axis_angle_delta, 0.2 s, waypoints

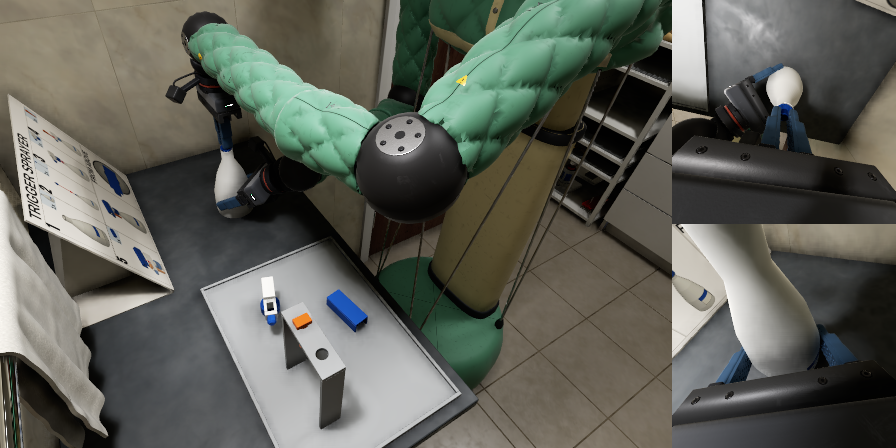R 604 -217 44, 49 -67 -56, -81 -59 0, 82. L 603 -215 190, 0 0 -100, 0 -100 0, 11. Camera 851 545 693, -42 -59 -69, -83 55 4

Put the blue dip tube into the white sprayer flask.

right position: 0.0 0.0 -0.2; rotation: 0.52 0.85 -0.10 0.2; gripper: 7.2
left position: 0.0 0.0 -0.4; rotation: -0.35 -0.50 0.79 0.1; gripper: 5.0
